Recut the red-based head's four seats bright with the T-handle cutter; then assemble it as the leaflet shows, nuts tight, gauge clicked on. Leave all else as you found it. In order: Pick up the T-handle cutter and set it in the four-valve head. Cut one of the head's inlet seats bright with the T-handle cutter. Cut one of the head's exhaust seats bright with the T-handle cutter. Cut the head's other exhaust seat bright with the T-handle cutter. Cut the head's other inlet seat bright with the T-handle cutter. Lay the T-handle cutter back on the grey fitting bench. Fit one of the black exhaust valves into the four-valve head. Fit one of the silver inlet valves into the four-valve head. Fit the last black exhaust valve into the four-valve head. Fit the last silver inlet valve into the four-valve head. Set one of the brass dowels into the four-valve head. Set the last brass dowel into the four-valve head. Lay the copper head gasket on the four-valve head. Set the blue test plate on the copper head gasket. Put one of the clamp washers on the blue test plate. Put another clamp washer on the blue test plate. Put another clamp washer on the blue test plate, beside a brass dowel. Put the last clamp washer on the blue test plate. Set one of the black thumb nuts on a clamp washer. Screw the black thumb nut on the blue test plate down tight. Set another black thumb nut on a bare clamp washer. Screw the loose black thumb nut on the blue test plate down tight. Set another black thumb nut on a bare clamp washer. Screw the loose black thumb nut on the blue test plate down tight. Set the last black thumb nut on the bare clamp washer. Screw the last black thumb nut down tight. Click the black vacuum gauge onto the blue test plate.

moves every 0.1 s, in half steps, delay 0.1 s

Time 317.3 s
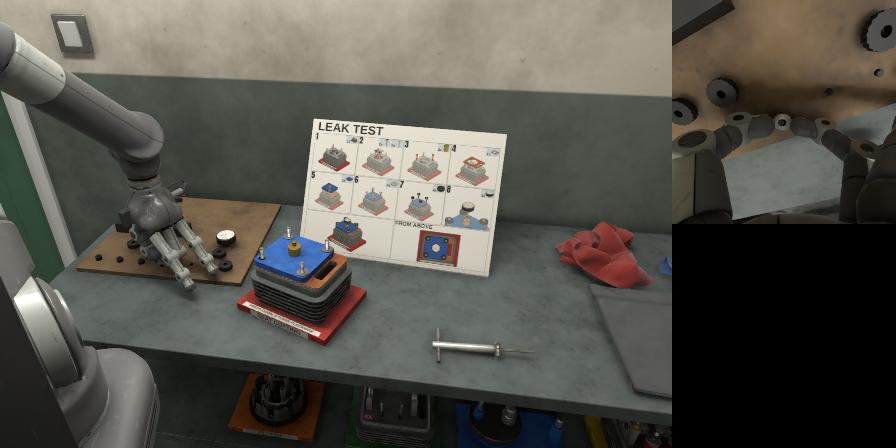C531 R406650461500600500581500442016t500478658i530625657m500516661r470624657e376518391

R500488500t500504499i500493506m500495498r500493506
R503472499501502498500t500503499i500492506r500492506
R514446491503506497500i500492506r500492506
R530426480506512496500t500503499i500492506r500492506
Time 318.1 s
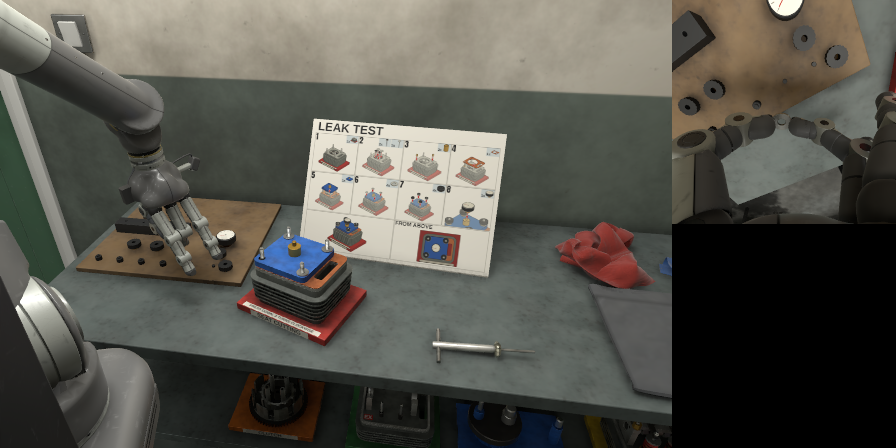C531 R418632454506600507572501431013t500478658i530607670m500515660r470606670e380506376

R599460441511534483500i500495503r500495503
R599460441509534482500
R601462441507532481500i500496502
R598464442507528483500
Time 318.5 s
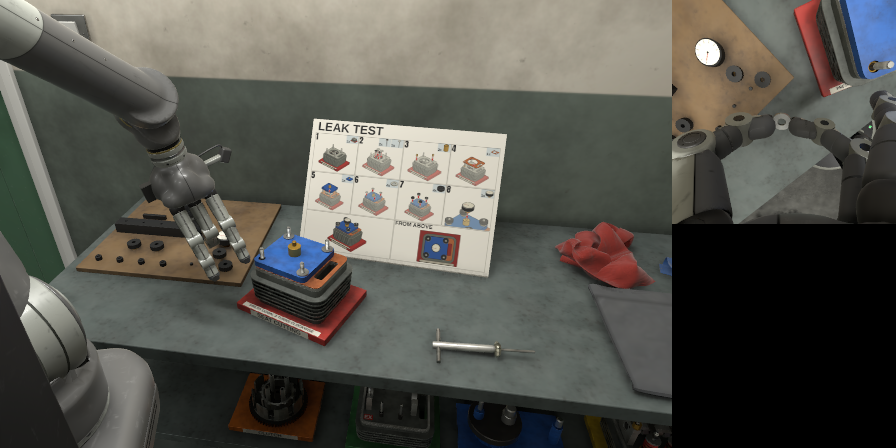C531 R443621439521597514550501413013t500479658i530602673m500515660r470601674e382500361

R585472450503522486500
R567482462502514490500
R541498478501508492500
R519510490
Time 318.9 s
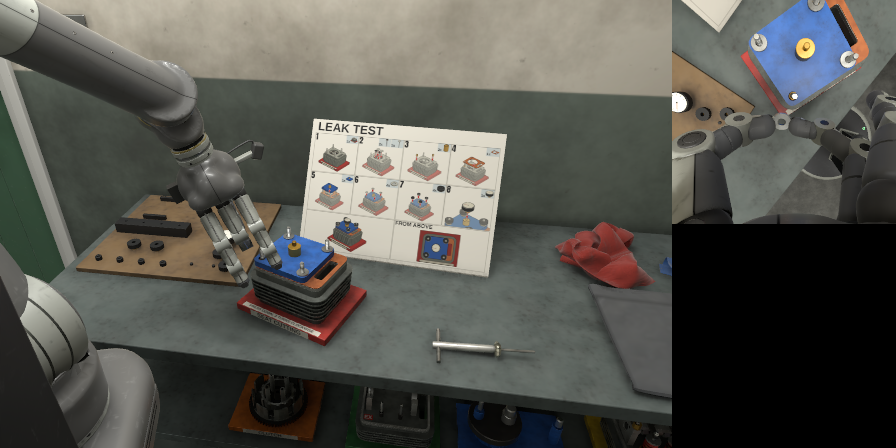C531 R460616430530594513537501407013t500479658i530600674m500515660r470601674e380500359

R507510499
hold
hold
hold
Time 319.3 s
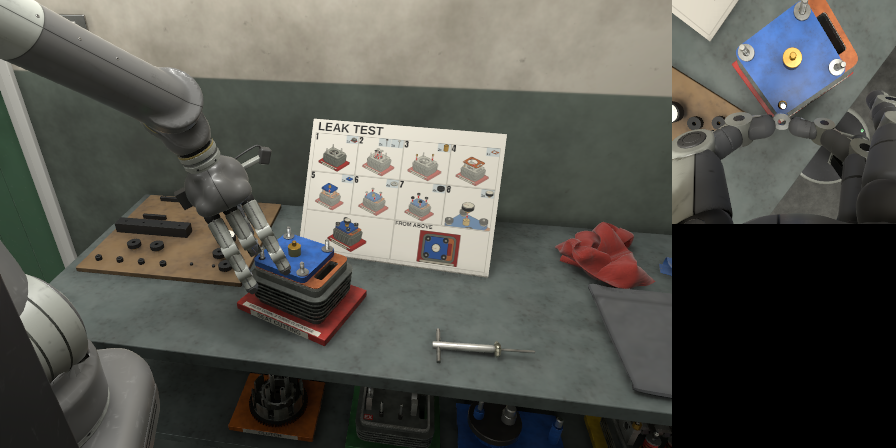C531 R461618429532594513537500407013t500479658i530600674m500515660r470601674e380500360

R507508503
R515516506
R515516506
R509512504
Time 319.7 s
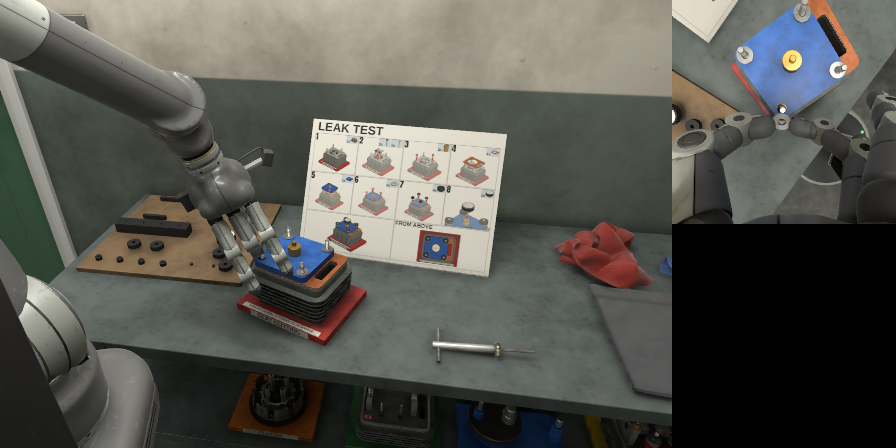C531 R463619429532594513537500407013t500479658i530600674m500515660r470601674e382500363

R504508501
R502504501
R502502501
R504502501
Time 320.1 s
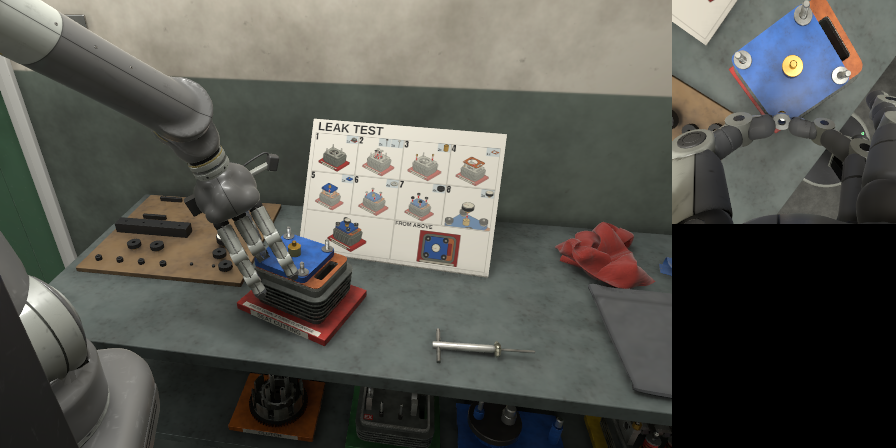C531 R464621430532594513537500407013t500479658i530600674m500515660r470601674e383500365

R506502502
R504502501499500502500
R502502501494500515500
R504504501489500528500e558492528
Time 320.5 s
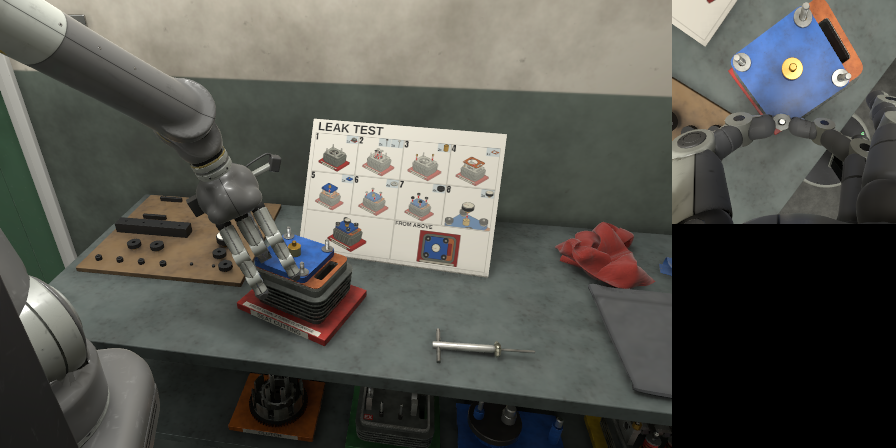C531 R465622430532594512537500407013t500479658i530600674m500515660r470601674e384500366

R506506502487500533500e554500543
R502508501487500533500e546510553
R502512501490500526500e538512550
R502516501494500521500e532512539
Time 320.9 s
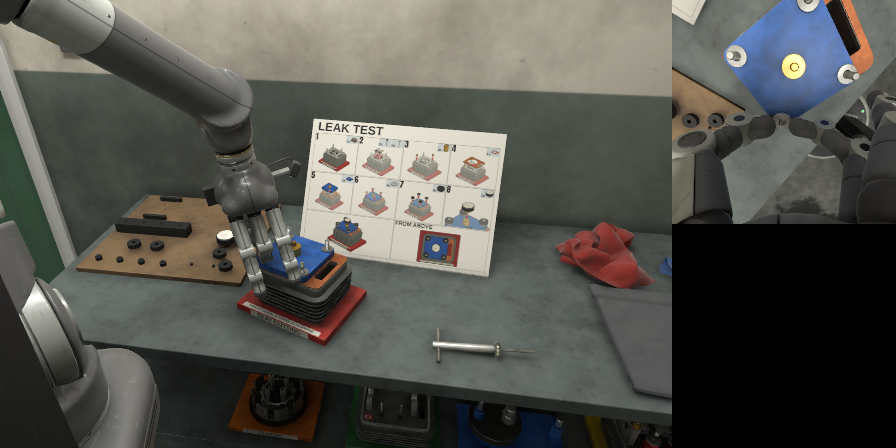C531 R465623430508600502536499407013t500479658i530600674m500515660r470601674e397501377

R500514500497500512500e520508525
R500512500e507504514
Re502502505
R500502500500500500500
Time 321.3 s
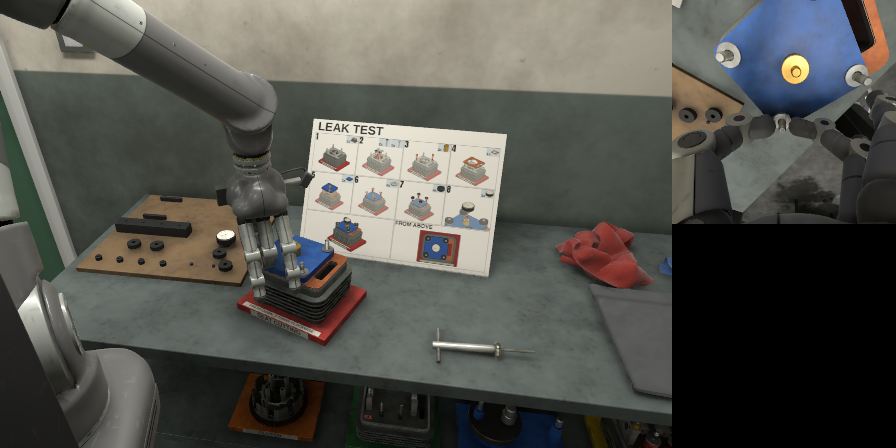C531 R465627430500600500537500407013t500479658i530600674m500515660r470601674e399502381

R500500500
hold
Rm500497499
Rt500501500m500499500
Rt500499500m500501500
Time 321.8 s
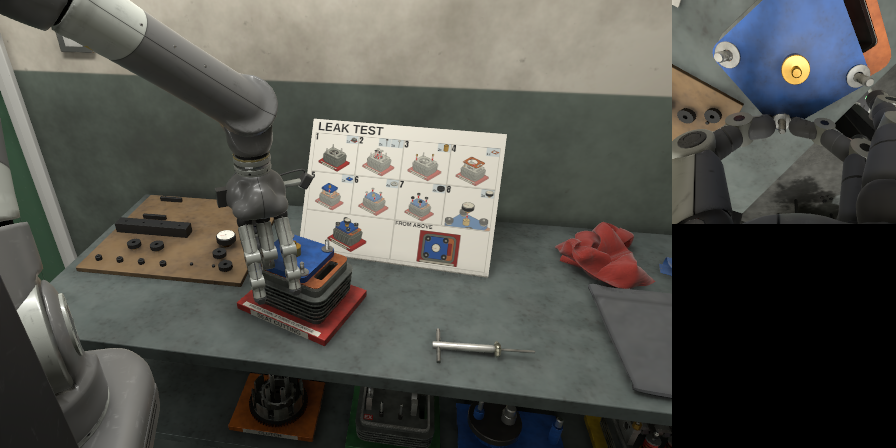C531 R465627430500600500537500407013t500479658i530600674m500515660r470601674e399502381

Rt500498500m500502500
Rt500496500m500504500
Rt500492500i500507496m500509500r500507496
Rt500488501i500515491m500514500r500515490
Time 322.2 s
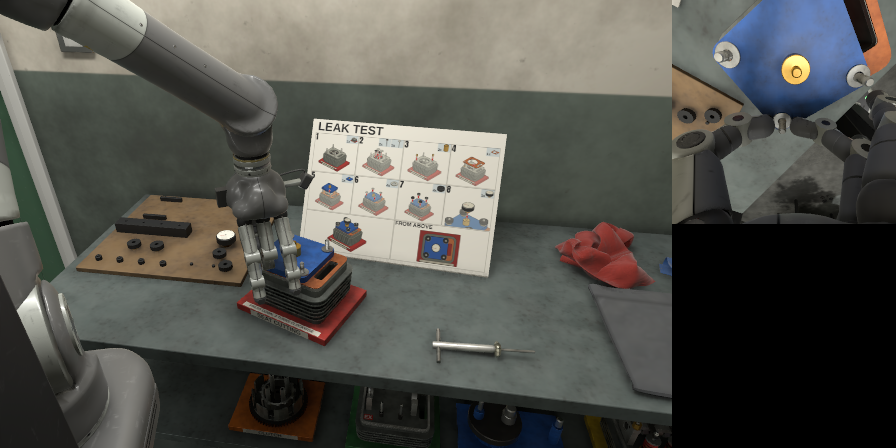C531 R465627430500600500537500407018t500476658i530600674m500518660r470601674e399502381

Ri500516490m500512500r500516489
Ri500515489r500515489
Rt500495501i500511491r500510492
R500500500i500508494r500507494
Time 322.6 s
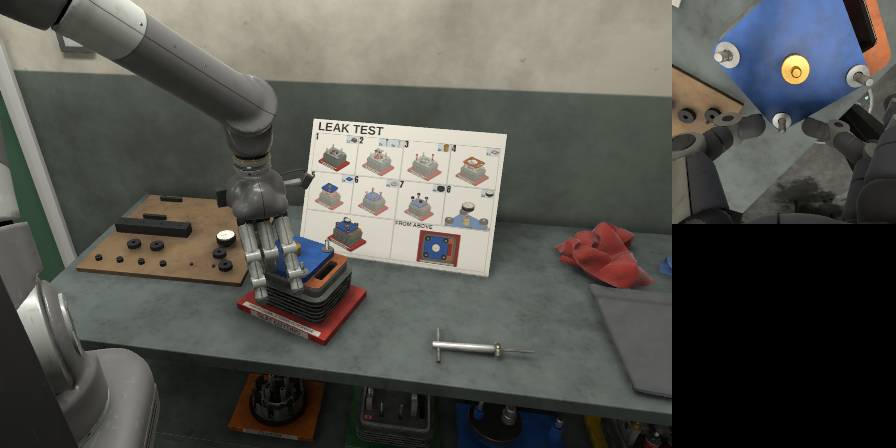C531 R465627430500600500537500407040t500467658i530616664m500530660r470616663e400502380

R500488500t500499499i500505496r500505496
R499474502500498500500t500501499
R492454510500490500500
R481440520500478500500
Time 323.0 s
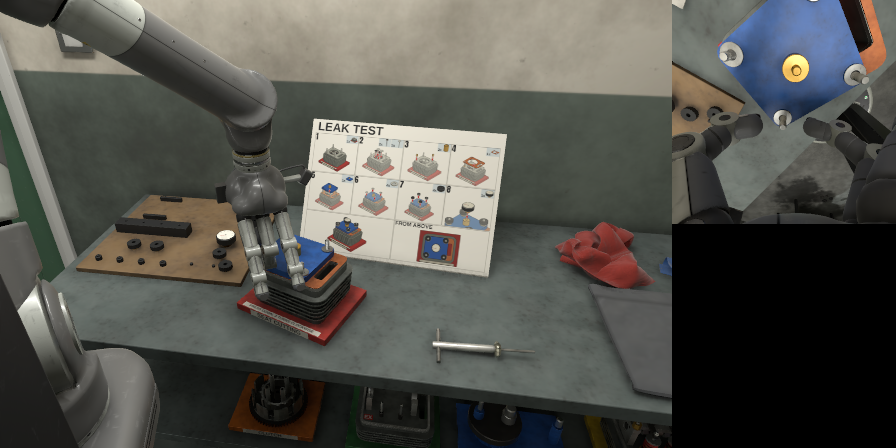C531 R465623431500600500538500408043t500465658i530624657m500531660r470625657e399500376

R462446547500462500500
R444464575497446501500
R431486593497434501500
R425504597500426500500
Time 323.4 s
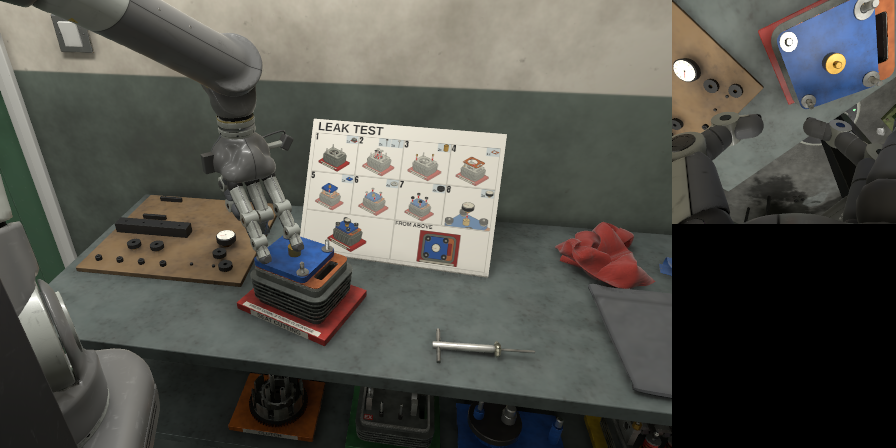C531 R455612443500600500566499425042t500466658i530625657m500531660r470625657e399500376

R429526592502424501500
R433546587502424501500
R445572573502428501500
R459592553502434501500
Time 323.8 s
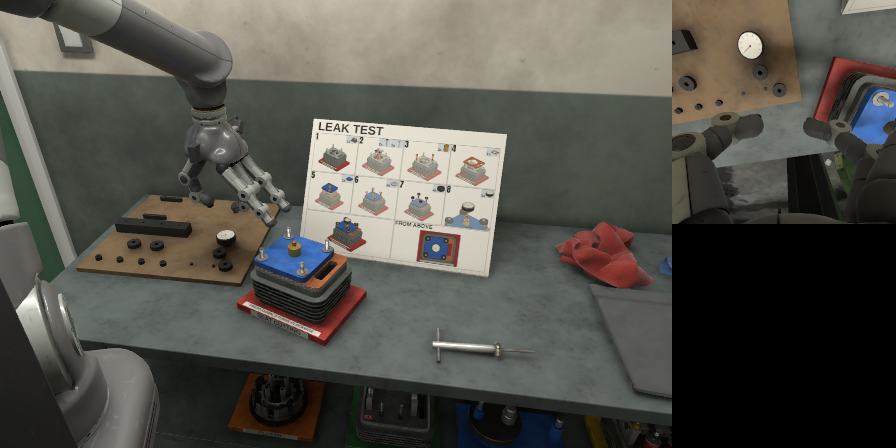C531 R439620463501600499597499474042t500466658i530625657m500531660r470625657e396507388

R477596532501450503500
R490586515502464501500
R497564503504478501500
R501540498504492501500
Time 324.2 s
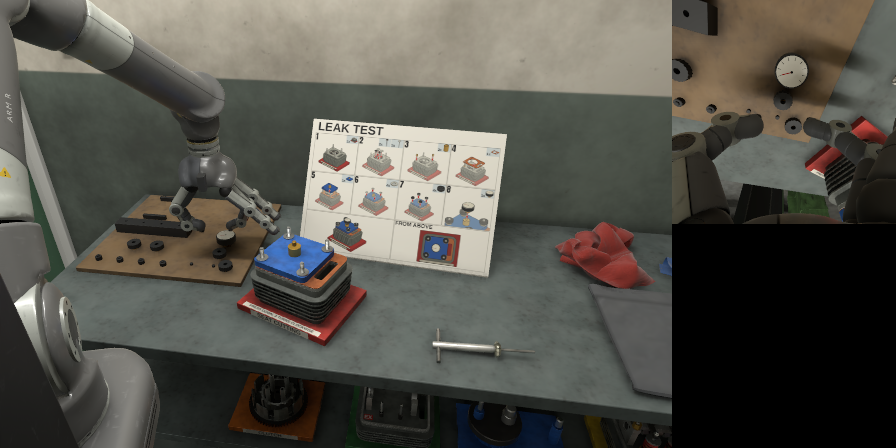C531 R434639469500600499600500510042t500466658i530624657m500531660r470625657e397514398

R503518499502498501500
hold
hold
R501500498
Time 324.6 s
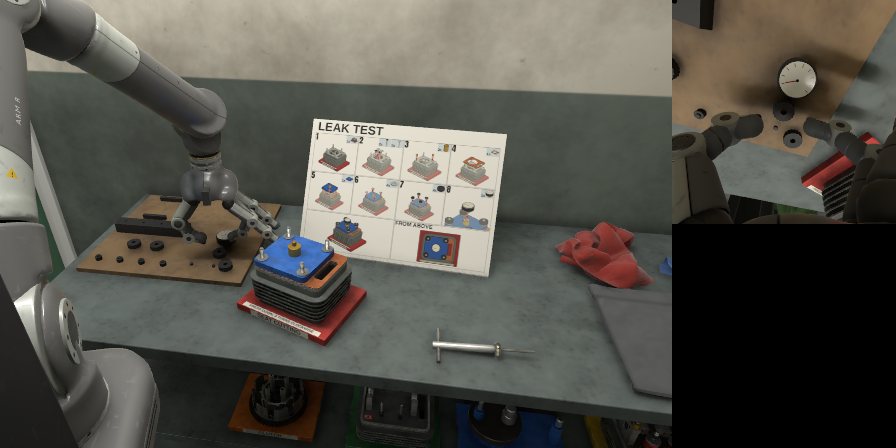C531 R435642469500600500599500512042t500466658i530624657m500531660r470625657e398515399

R500502500
R503510499
R503518497
R503530497
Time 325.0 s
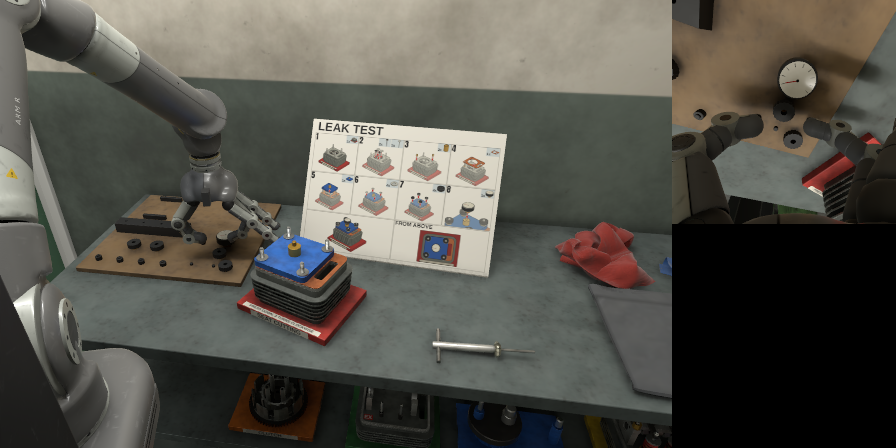C531 R435643469500600500599500512042t500466658i530624657m500531660r470625657e398515399

R503540499
R500538500
R500526500
R500512500
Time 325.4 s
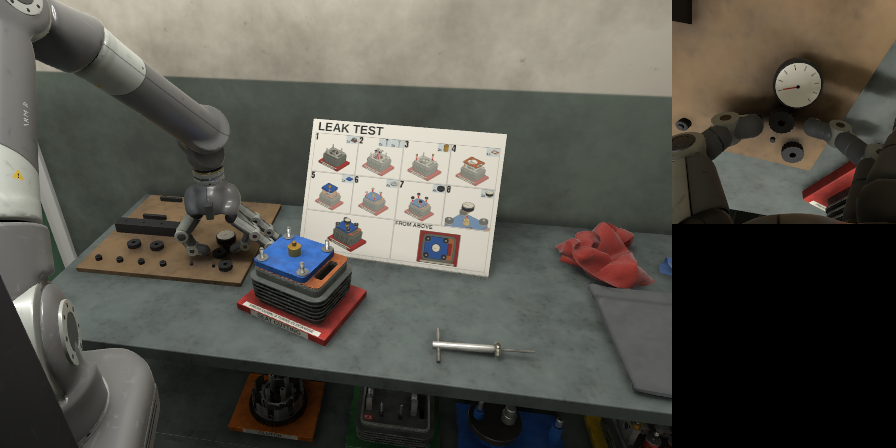C531 R435651469500600500599500512042t500466658i530624657m500531660r470625657e398519403

hold
hold
Rt500505500m500497500
Rt500506500m500495500
hold
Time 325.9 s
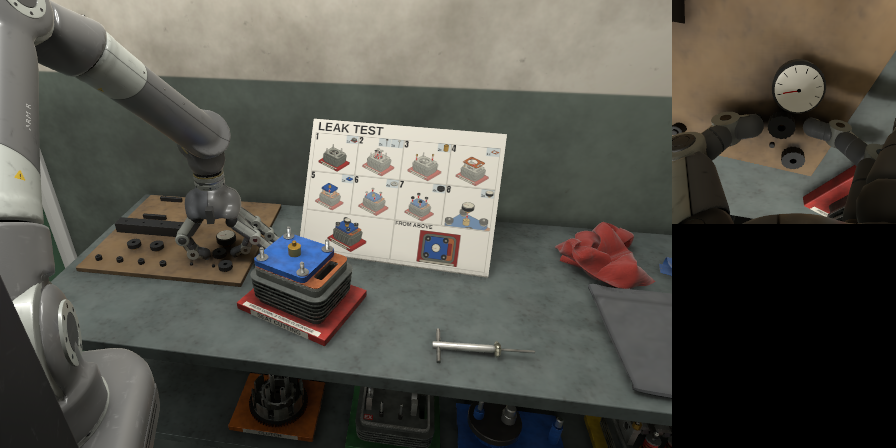C531 R435652469500600500599500511039t500468658i530624657m500530660r470625657e398519403

Rt500504500m500495500
Rt500503500m500495500
Rt500503500m500495500
Rt500503500m500495501
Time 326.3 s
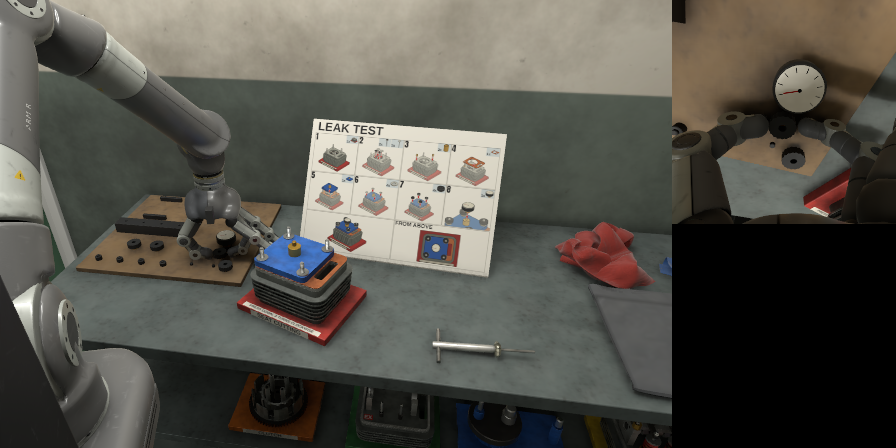C531 R435652469500600500599500512028t500472658i530624657m500524660r470625657e398519403

Rt500499500m500500501
Rt500500499i500499501m500498499r500498502
R500502500t500502498i500493505m500495497r500493506
R500500500t500504497i500493506m500493496r500493506
R500490500t500504498i500492506m500494497r500492506
